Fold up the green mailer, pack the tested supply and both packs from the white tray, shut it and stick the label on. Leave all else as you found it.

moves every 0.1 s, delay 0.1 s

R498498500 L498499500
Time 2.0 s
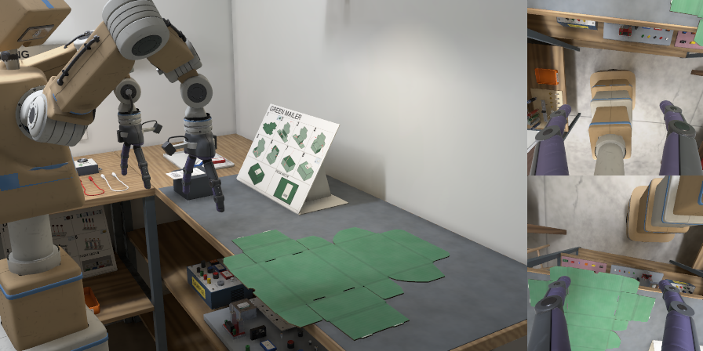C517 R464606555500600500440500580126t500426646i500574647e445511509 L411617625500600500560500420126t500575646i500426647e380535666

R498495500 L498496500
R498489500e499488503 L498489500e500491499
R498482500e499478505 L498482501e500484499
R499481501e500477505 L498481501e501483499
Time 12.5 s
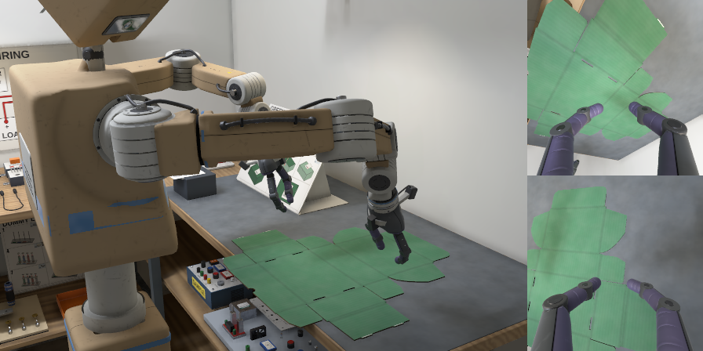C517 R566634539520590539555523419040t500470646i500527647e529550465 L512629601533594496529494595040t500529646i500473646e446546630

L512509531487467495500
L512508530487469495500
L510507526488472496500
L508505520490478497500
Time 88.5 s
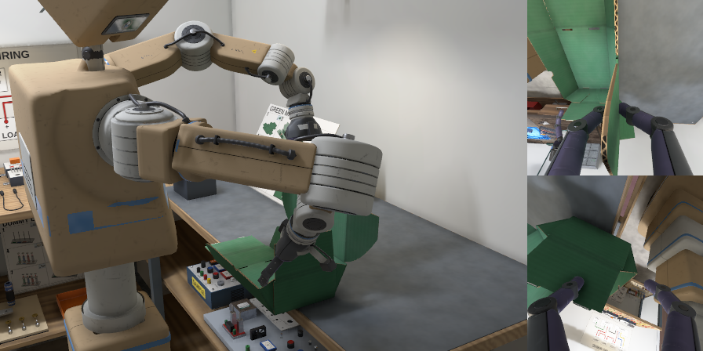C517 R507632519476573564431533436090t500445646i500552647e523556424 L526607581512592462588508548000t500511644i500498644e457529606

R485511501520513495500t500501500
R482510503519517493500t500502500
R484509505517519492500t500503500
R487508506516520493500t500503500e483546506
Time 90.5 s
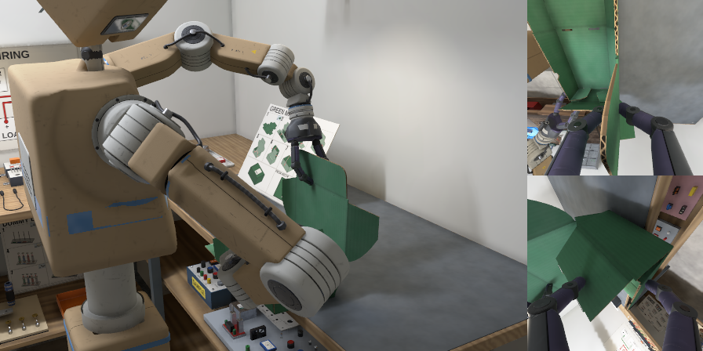C517 R504639532523548585438575475088t500448646i500552646e513587425 L526607581512592462588508548000t500511644i500498644e458530606

hold
R500499504497499500500
R501499506493499501500e515487513
R502500508489499502500e519483518
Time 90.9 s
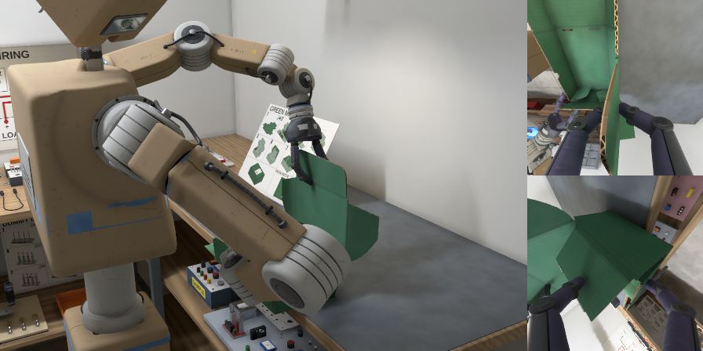C517 R504639532522550584438574472088t500447646i500552647e513586426 L526607581512592462588508548000t500511644i500498644e458530606

R502501509488499502500i500497500e521479521 L496501499500500499500
R502501507488499502500e520478523 L492501498501500499500
R501500506489499502500t500504500i500493501 L489501496502500498500
R500501504490500502500t500507500i500490501 L485500493503500497500
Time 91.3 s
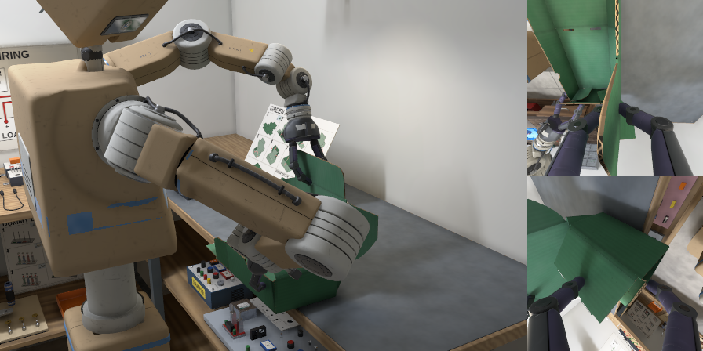C517 R505639535520563575436566460089t500447646i500553646e521579434 L525607580514592463588506548000t500511644i500498644e456528608

R500501503491500502500 L482499491504500496500
R500501504491500502500 L480499490505500496500
R500501503490501502500t500504500i500492500 L479500490505500495500
R501501503490502502500i500492500 L480500490505500495500
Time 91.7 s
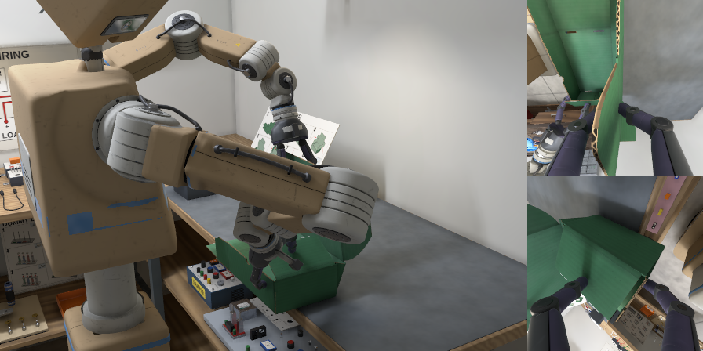C517 R505640536518573567435559453080t500452646i500549647e526571444 L518606577520593470588497548000t500511644i500498644e452523613

R502502503489502502500i500494500 L481500491505500495500
R502502503489502502500i500496500 L483501492504500496500
R502502503489502502500t500501500i500498500 L486501493503500497500
R502502502489502503500 L489501494502500498500
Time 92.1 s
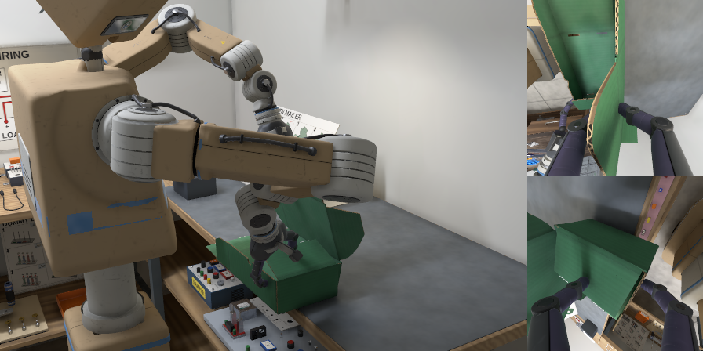C517 R506641537517581555432550447075t500454646i500546647e529562458 L512607573527593476587487548000t500511644i500498644e448520616

R502502502489502502500 L491501496502500498500
R501502502490502501500t500499500i500499500 L492501496502500499500i500533475
R500501501492502501500t500501500 L493501497501500499500
R500500500495501501500i500499500 L495500498
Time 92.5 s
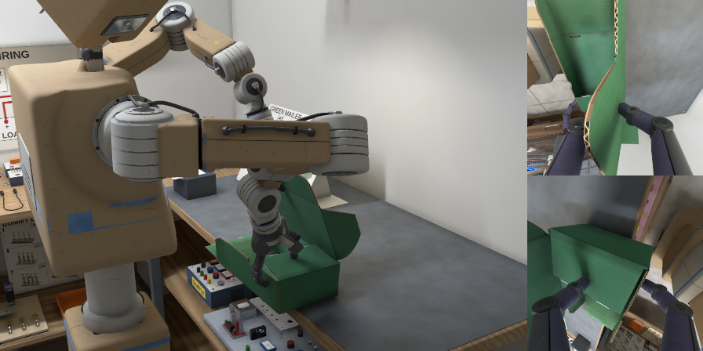C517 R506642538516589543430541442074t500455646i500546647e528556470 L509607571530593479586483547000t500511644i500498644e447518616

L497500499501500500500
R500500499
hold
hold
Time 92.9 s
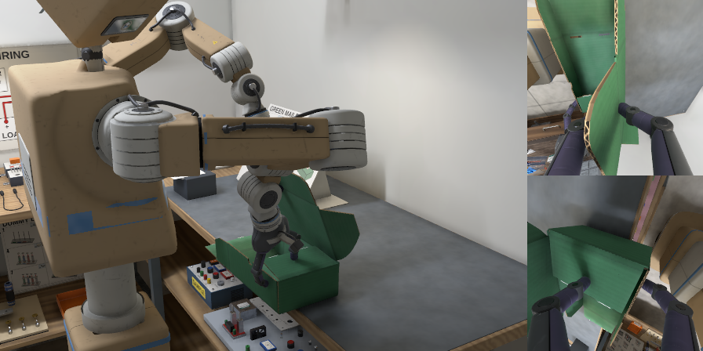C517 R506643538516590541429539441074t500455646i500546647e528555473 L508607571531593480586482547000t500511644i500498644e447518616

hold
R500500500499500500500
R502501502496500501500t500499500
R504502504492499503500
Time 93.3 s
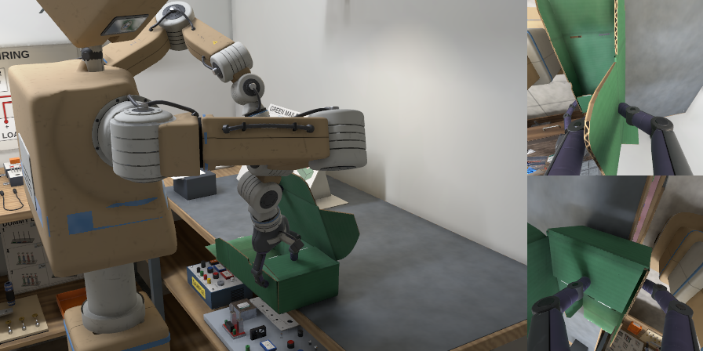C517 R506643538515591540429538441074t500456646i500546647e528555473 L508607571531593480586482547000t500511644i500498644e447518616

R504503505490499506500
R504505504489498509500
R503506501489494508500
R502506498491492506500
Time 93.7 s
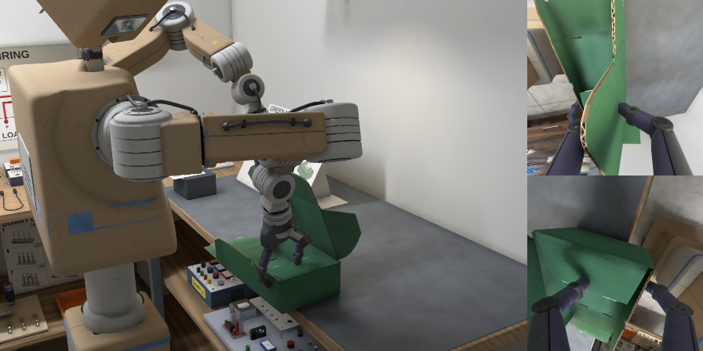C517 R508645539505596526428522434076t500454646i500547647e526553478 L508607571531593480586482547000t500511644i500498644e447518616

R501505497492492503500
R501504496493493501500
R500502497495495500500
hold
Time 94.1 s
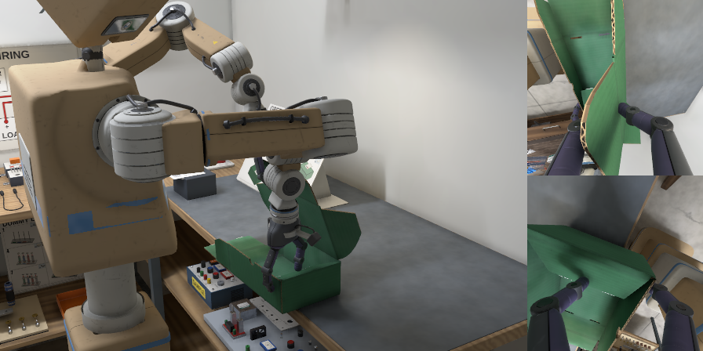C517 R509647538499599514436511424077t500453646i500546647e525553483 L508607571531593480586482547000t500511644i500498644e447518616

hold
R501501498498495499500t500503500i500496500
R502502496496490497500t500507500i500491499
R502502494493485494500t500511500i500485499
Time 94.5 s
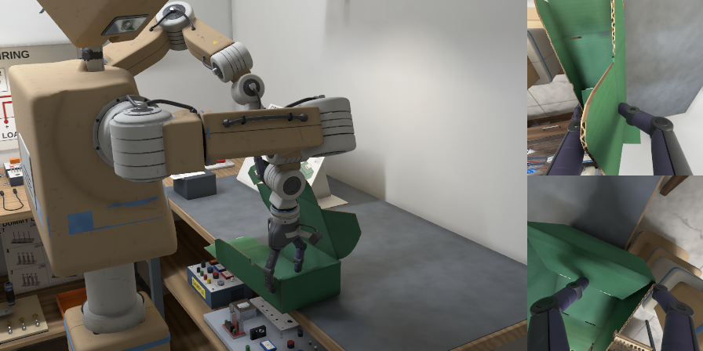C517 R510648538500599512441510420076t500453646i500546647e524552484 L508607571531593480586482547000t500511644i500498644e447518616

R501502492491481492500
R501503491491479490500t500509499e489492522 Lt500477488i500534474
R501503491492479489500t500507500
R505503493492478488500t500506500
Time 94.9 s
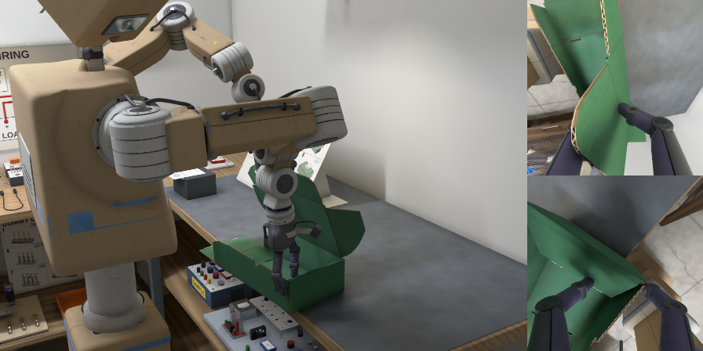C517 R511649534511599503466506406056t500461646i500534646e521550491 L508607571531593480586482547000t500511644i500498644e447518616

R510502496493478487500
R512502498495478488500i500499500
R512502497497477488500
R511502497498477488500i500500501
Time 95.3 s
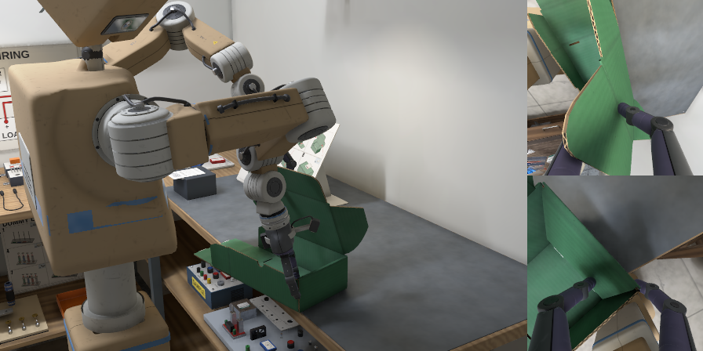C517 R516651533529596501501501400053t500464646i500533646e516548498 L508607571531593480586482547000t500511644i500497645e447518616

R510503498500478488500t500502500e500505501 Le501502500
R511504501503480486500i500501500e503515495
R512506504506483484500t500489500i500512500e505526492 Le501500499
R512507507507484483500t500486500e506529490
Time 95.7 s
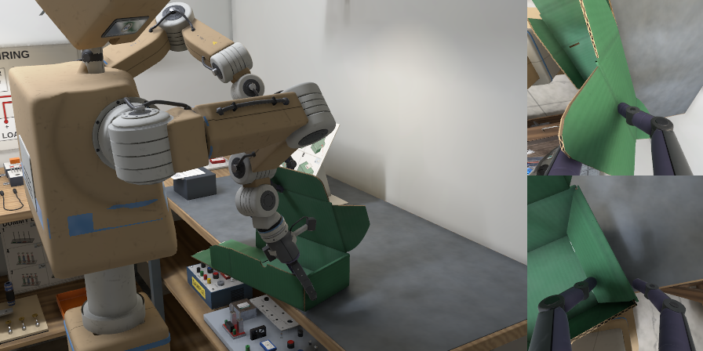C517 R521652534545588515532500405052t500465646i500534647e516550498 L508608571531593480586482548000t500511644i500497645e447518616

R508504505505491488500t500486500e503520494
Rt500491500
R499499500501500499500
Rt500499500
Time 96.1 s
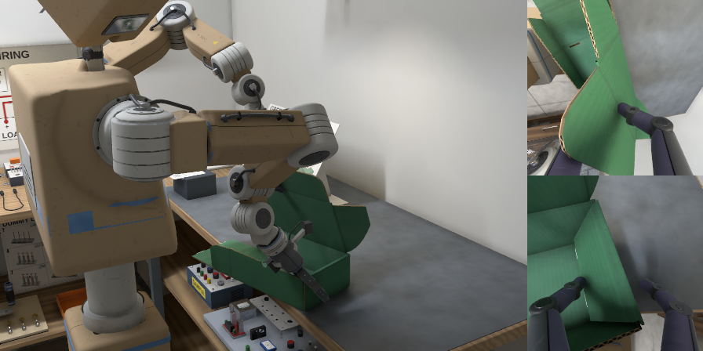C517 R524654536554581525543500409080t500448646i500545647e517558496 L508607571530593480586482547000t500511644i500497645e447517616

Rt500502500 Li500535472
Rt500503500 L499499500500500500500
R500499500500499499500t500504500
R502500501502496496500t500505500e502507494 L499499499
R504501503504494493500t500506500e505515488 L500499499
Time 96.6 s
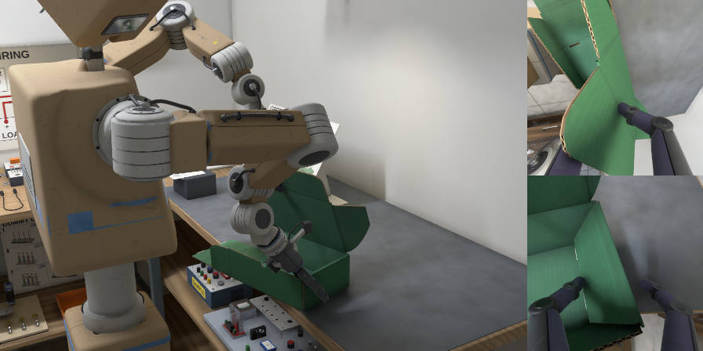C517 R524654536554580526543500410080t500448646i500545647e517558496 L508607571531593480586482548000t500511644i500497645e447517616

R506502503505493491500t500506500e505517486
R506502503504493491500t500505500e504513488
R504501501t500504500e502507492
R500499499501499498500
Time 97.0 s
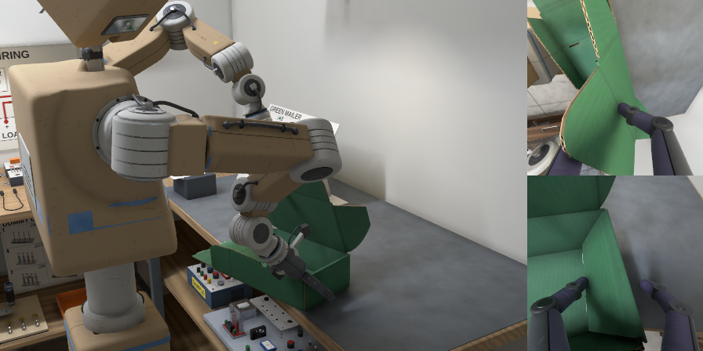C517 R527655538559572536552500415075t500453646i500545647e519565491 L509607571531593480586482548000t500511644i500497645e447518616

hold
hold
Rt500499500i500488500
Ri500473501
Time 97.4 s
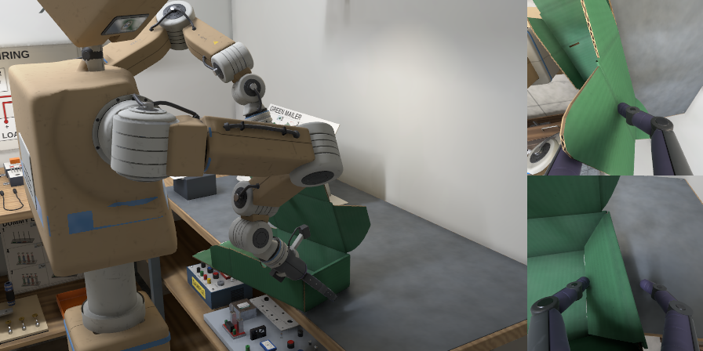C517 R527655538560571537553500415073t500454646i500544647e520565490 L509607571531593480586482548000t500511644i500497645e447518616

Rt500514501i500475502
Rt500521500i500476500
Rt500520500i500482498
hold
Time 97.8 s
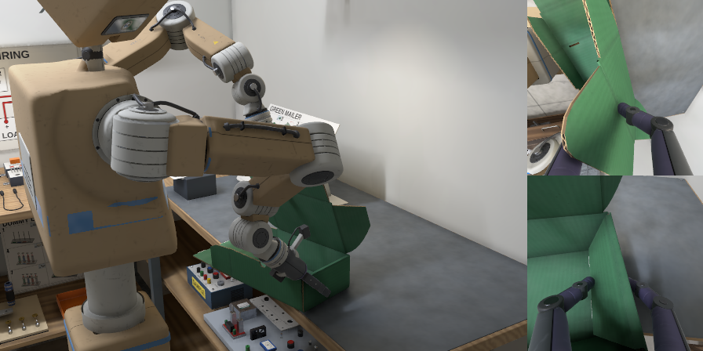C517 R527655538560571537553500415036t500465647i500518648e520565490 L509607571531593480586482548000t500511644i500497645e447518616

Ri500487497
Ri500482495
Ri500482495
Rt500505499
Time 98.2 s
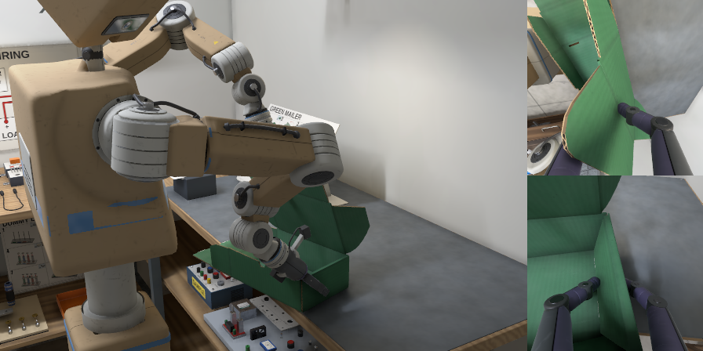C517 R528655538560571537553500415024t500470647i500511648e520565490 L509607571530593480586482548000t500511644i500497645e447517616

Ri500487495
R498498501
hold
R496498499 L501498501499500501500
R494498497500501500500e500508495 L504496504499500502500
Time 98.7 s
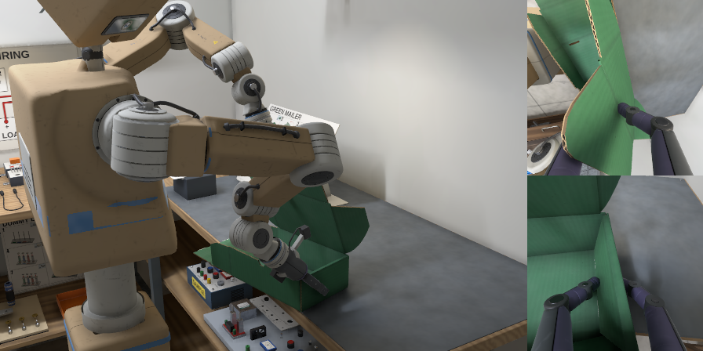C517 R528655538560571537553500415023t500470647i500510648e520566490 L509607571530593480586482548000t500511644i500497645e447517616

R491498495500502500500e499515493 L507495506499501504500t500478489i500536471
R489499493500502500500e497518494 L511494507499501505500
R487499493500502500500 L514495507498501506500
R483499495501502500500e490515508 L516495507498501507500
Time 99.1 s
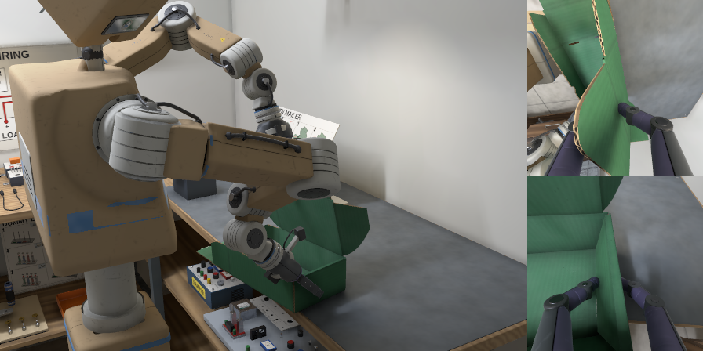C517 R524655535561571535551500414023t500470647i500509648e519571488 L513605574525594478587488547000t500511644i500498644e448518615

R477501499501501502500e482489536 L516496506498500506500
R484499496500502500500e472466558 L515497504498500505500
R494497493499503498500e475473544 L511500503499500504500
R497497494e486490519 L508502501499500503500
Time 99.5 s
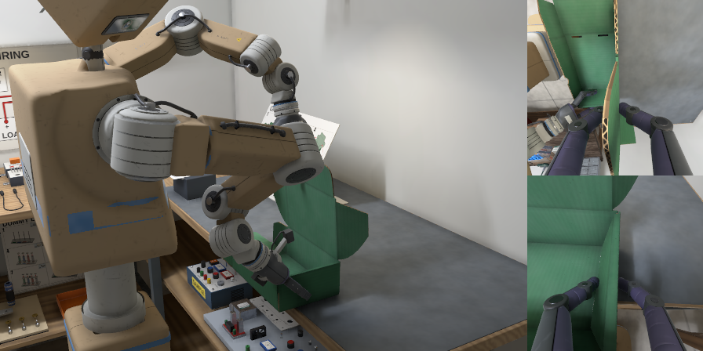C517 R519655534561571535549501413022t500469647i500508647e512568501 L520604577516595474588498547000t500511645i500498644e453520609

R497498496 L504503498
L501503497
L498504498
Lt500477488i500534473
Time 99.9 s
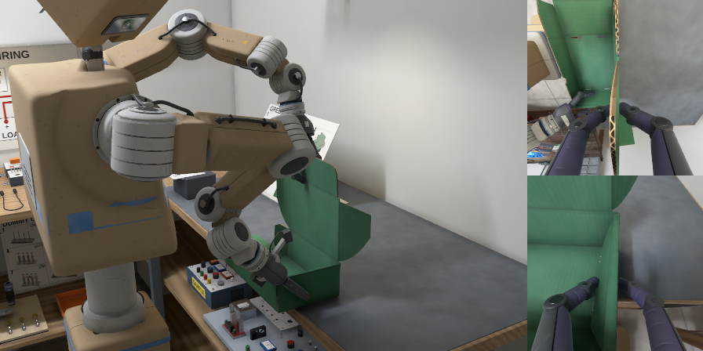C517 R518655533562571534547500412022t500469647i500508647e508566506 L521605577514595474588500547000t500511645i500499644e455523605

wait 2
Rt500503499i500494498
Rt500499500i500499500
Rt500498500i500502500
Rt500496500i500504500
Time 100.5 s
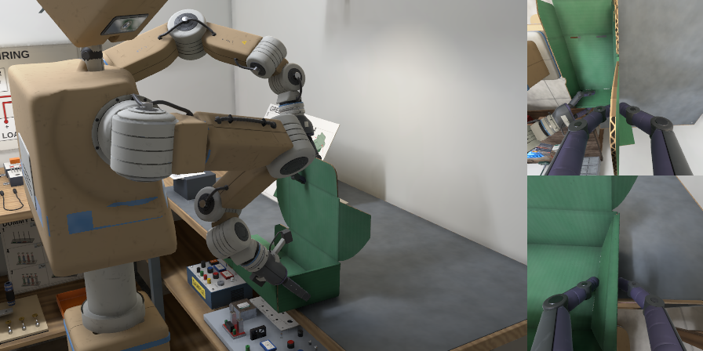C517 R518655533562571534547500412024t500468647i500509648e508566506 L521605577515595474588499547000t500511645i500499644e455523606

Rt500491500i500516499
Rt500487499i500527498
Rt500488498i500521498
Ri500511499
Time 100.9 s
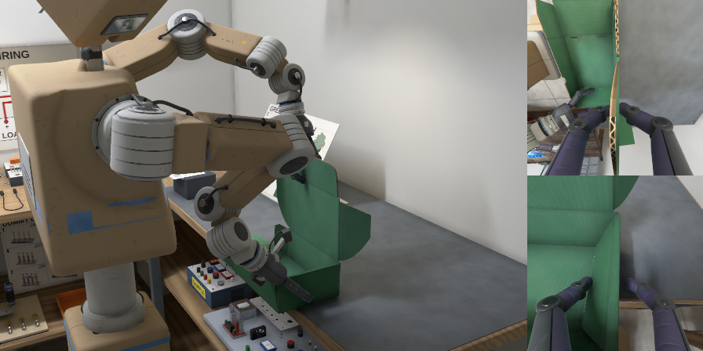C517 R518655533562571534547500412053t500456647i500526647e508565506 L521605577515595474588499547000t500511645i500499644e455523606

R503499502500501500500
R509499507
R513499511t500502500e512496487
R515498513t500503500e513500482
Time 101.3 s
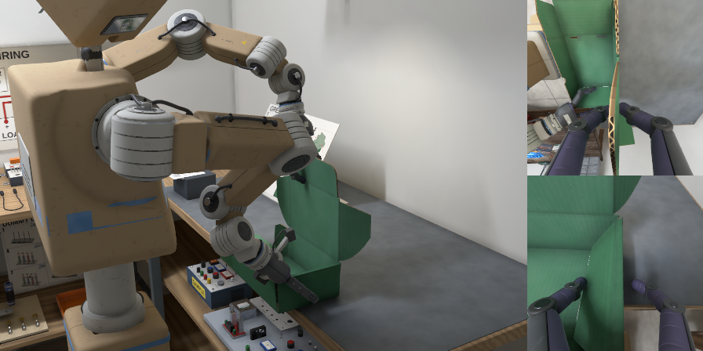C517 R521655535563571533547500412065t500451645i500532646e509564505 L521605577515595474588499547000t500511645i500499644e455523606

R513498508500500500500t500505500e512500484
R507498499500500500500t500505501e510501487
R503498494t500505501e507502489 L498503498
Rt500505501
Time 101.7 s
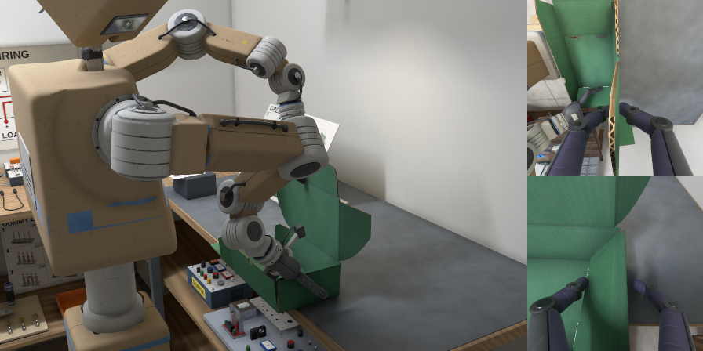C517 R525655538563571533546500411062t500454645i500532646e514565499 L521605577515595474588499547000t500511645i500499644e455523606

hold
Rt500504500
Rt500504500
Rt500504500
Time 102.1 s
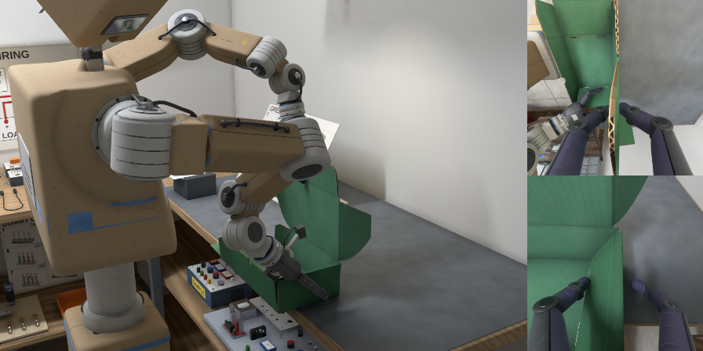C517 R526655537563571533546500411060t500456646i500532646e515565498 L522605577515595474588499547000t500511645i500499644e455523606

Rt500504500
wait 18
Rt500503499
hold
hold
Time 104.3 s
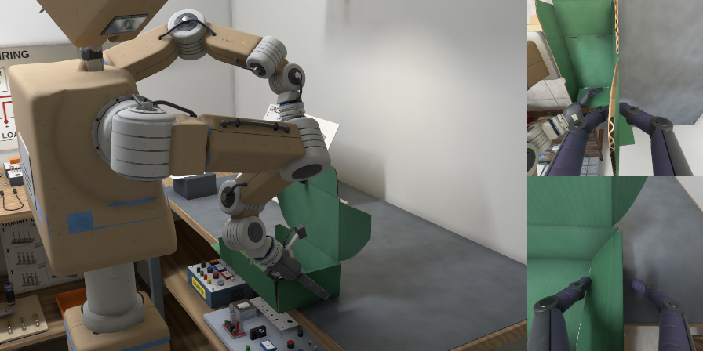C517 R526655537563571533546500411058t500457645i500532646e515565498 L522605577515595474588499547000t500511645i500499644e455523606

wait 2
Rt500498500i500492500
Rt500498501i500476499
Rt500515501i500476499
Rt500520501i500479498 Lt500477487i500533474
R499499499t500519500
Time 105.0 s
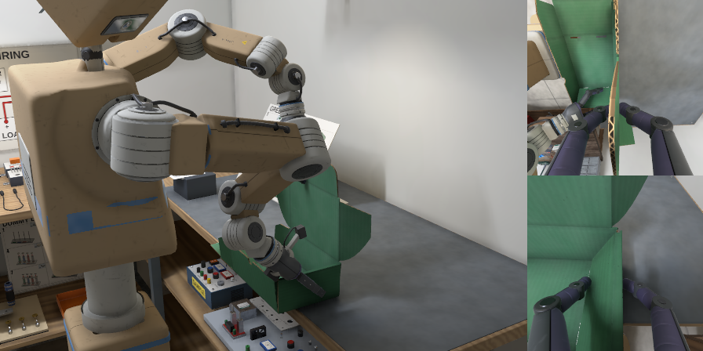C517 R526655537563571533546500411036t500460647i500513646e515565498 L522605577515595474588499547000t500511645i500499644e455523606

Ri500488496
Rt500506499i500486495
Rt500503499
Rt500503499
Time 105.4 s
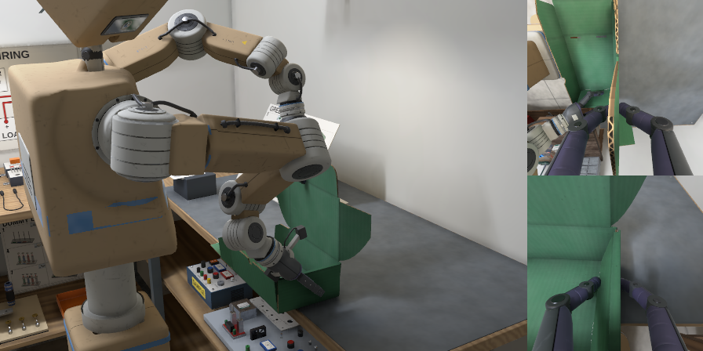C517 R526655537563571533546500411021t500471647i500509646e515565498 L522605577515595474588500547000t500511644i500498644e455523606

hold
hold
R498498500t500507498i500494498
Rt500519494i500479489
R499499499t500529488i500467478
